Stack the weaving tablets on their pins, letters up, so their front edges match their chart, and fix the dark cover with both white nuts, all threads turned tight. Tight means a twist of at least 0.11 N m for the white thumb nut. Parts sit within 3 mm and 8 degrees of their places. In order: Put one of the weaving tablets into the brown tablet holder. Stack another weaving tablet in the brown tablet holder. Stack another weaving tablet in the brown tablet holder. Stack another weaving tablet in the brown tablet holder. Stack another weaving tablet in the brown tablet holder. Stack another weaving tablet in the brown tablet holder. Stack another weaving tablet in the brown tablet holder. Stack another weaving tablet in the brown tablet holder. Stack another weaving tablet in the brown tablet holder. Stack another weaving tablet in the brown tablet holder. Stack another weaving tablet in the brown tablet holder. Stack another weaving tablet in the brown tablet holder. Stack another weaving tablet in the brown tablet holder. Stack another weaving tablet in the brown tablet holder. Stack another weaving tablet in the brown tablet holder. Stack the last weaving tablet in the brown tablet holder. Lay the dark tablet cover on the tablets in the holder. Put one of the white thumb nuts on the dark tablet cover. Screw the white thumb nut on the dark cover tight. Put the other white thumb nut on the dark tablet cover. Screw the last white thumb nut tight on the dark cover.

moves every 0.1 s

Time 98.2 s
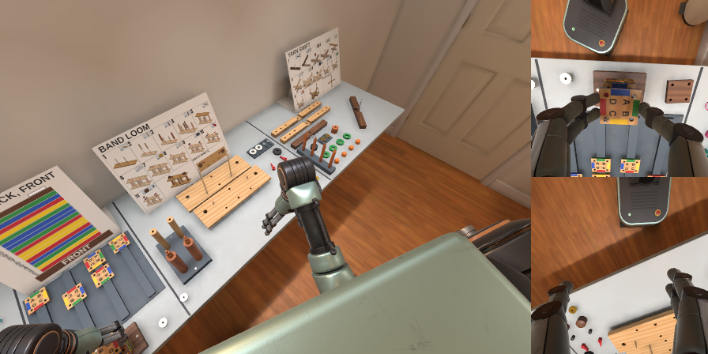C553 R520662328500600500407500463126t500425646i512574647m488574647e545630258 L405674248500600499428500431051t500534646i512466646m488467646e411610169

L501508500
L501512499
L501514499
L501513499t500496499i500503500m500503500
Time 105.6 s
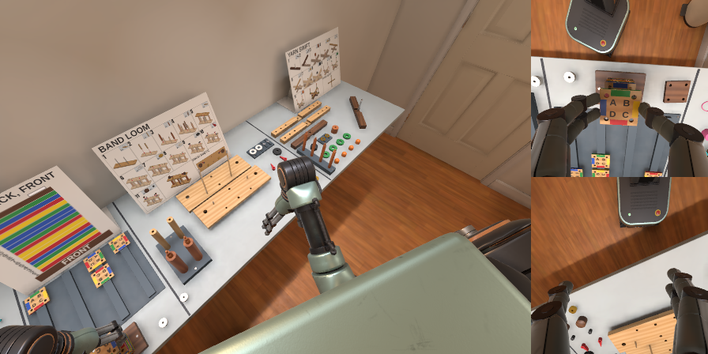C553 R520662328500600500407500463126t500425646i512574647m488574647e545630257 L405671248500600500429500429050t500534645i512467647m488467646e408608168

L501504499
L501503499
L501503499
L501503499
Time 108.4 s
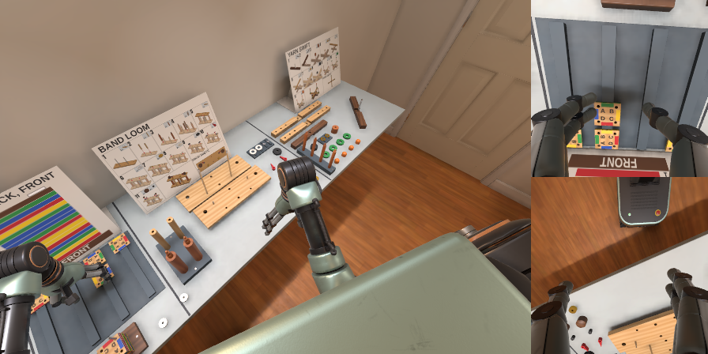C553 R520662328500600500407500463126t500425646i512574647m488574647e545630257 L375679286501600500429500430063t500541646i512461647m488460646e408622211

L472508544
L472507542
L473507541
L479505532
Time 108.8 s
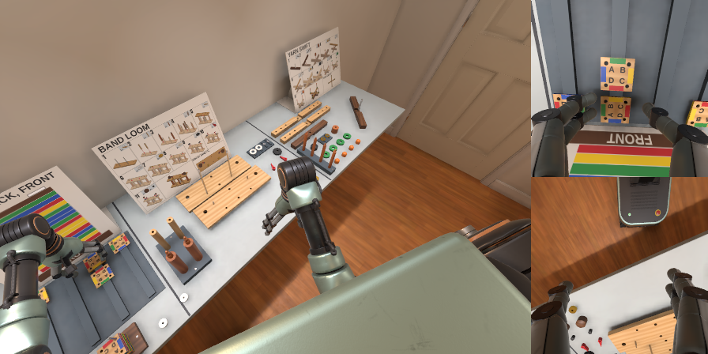C553 R520662327500600500407500463126t500425646i512574647m488574647e545630257 L363682304501600500428500430063t500541646i512461647m488460646e406616234

L486504522
L493501509
L498499503
hold
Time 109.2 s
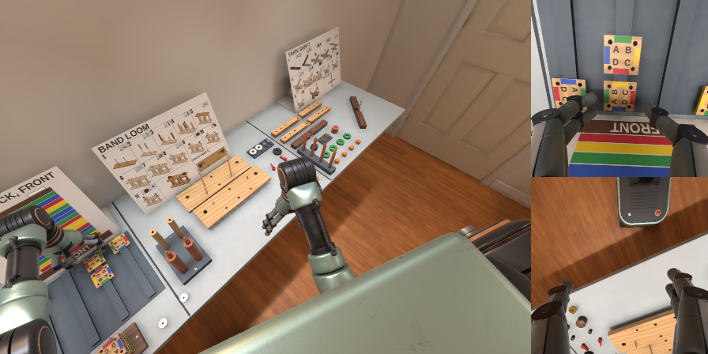C553 R520662327500600500407500463126t500425646i512574647m488574647e545630257 L361683308500600500429500430063t500541646i512461647m488460646e405611243

hold
L502505498
L502510498
L502514498
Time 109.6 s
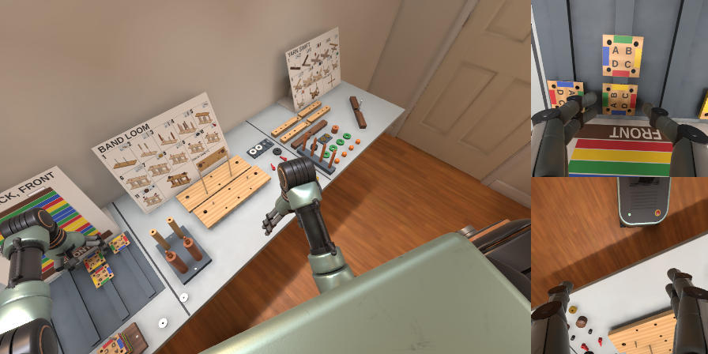C553 R520662327500600500407500463126t500425646i512574647m488574647e545630257 L361686308500600500429500430063t500541646i512461647m488460646e405611243

L501513499
L501511498
L501508498
L501504499
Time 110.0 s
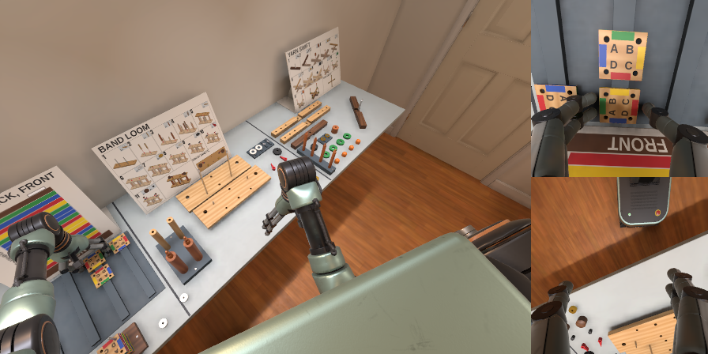C553 R520662327500600500407500463126t500425646i512574647m488574647e545630257 L361691307500600500429500430063t500541646i512461647m488460646e405611244

hold
hold
Lt500496500i500504500m500504500
L501499499t500495500i500505500m500505500
Lt500495500i500505500m500505500
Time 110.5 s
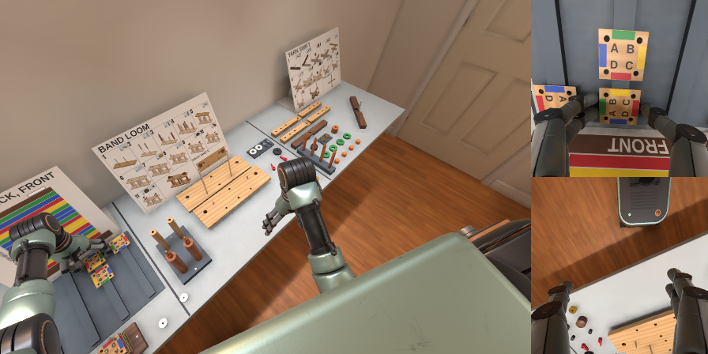C553 R520662327500600500407500463126t500425646i512574647m488574647e545630257 L361691307500600500429500430057t500537646i512464647m488464646e405611245

Lt500495500i500505500m500505500
Lt500495500i500505500m500505500
Lt500499500i500501500m500501500
Lt500496499i500502499m500502499
hold
Lt500495499i500504500m500504500
Li500504500
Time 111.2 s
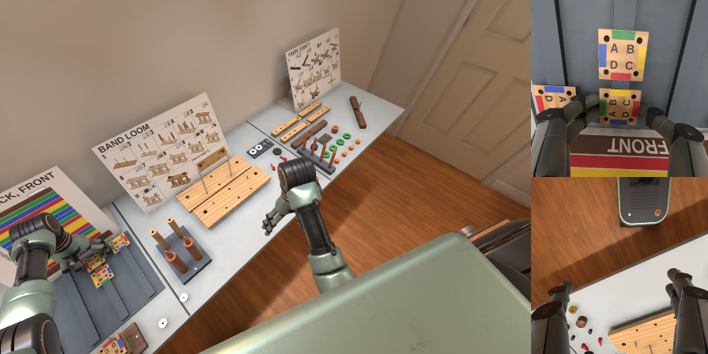C553 R520662327500600500407500463126t500425646i512574647m488574647e545630257 L361691307500600500429500430051t500534645i512466646m488466646e405611245

hold
hold
L503486496
L506474491
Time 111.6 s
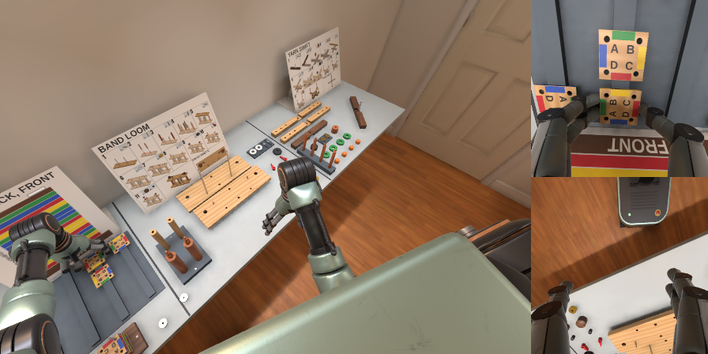C553 R520662327500600500407500463126t500425646i512574647m488574647e545630257 L361690307500600500429500430051t500534645i512467647m488466647e406611243

L514471480
L522476470
L528479461
L531480457
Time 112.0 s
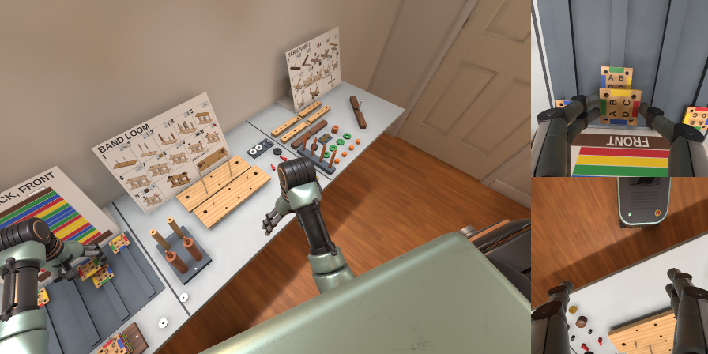C553 R520662327500600500407500463126t500425646i512574647m488574647e545630257 L368679297500600500429500430051t500534645i512467647m488466647e407619226

L533482455
L533482455
L533482454
L533482453
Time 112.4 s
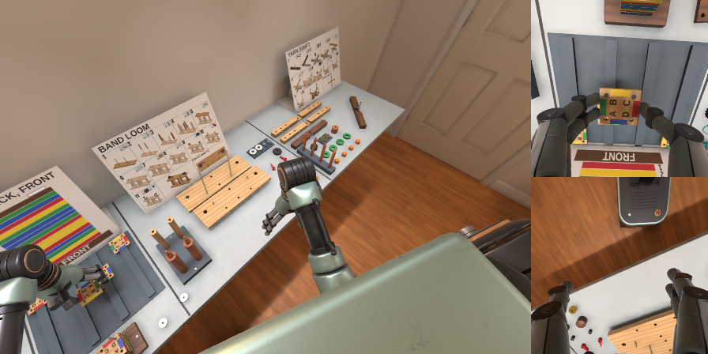C553 R520662327500600500407500463126t500425646i512574647m488574647e545630257 L381672279499600500429500430051t500534645i512467647m488466647e408621203

L534483453
L534485453
L534490454
L536497455
